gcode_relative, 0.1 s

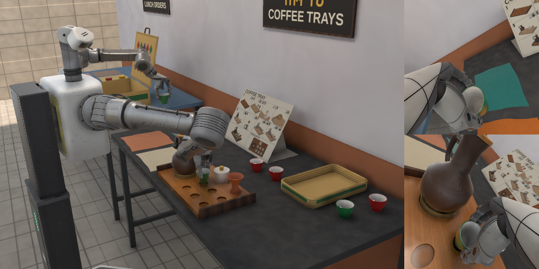R 475 -209 71, 2 -1 -100, 77 64 0, 52, tips 13 16 134, 25 83 135, 7 84 135, -11 46 61. L 638 426 243, 1 0 -100, -98 -21 -1, 49, tips 13 -17 134, 25 -82 135, 6 -83 135, -11 -47 60. Base. Camera -334 -1502 828, 50 79 -36, 84 -54 -4

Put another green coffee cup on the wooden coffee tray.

T1 G91 G1 X0.1 Y0.0 Z-2.7 A0.0 B0.0 C0.0 S36.7
T2 G91 G1 X0.0 Y0.0 Z0.0 A0.0 B0.0 C0.0 S34.6
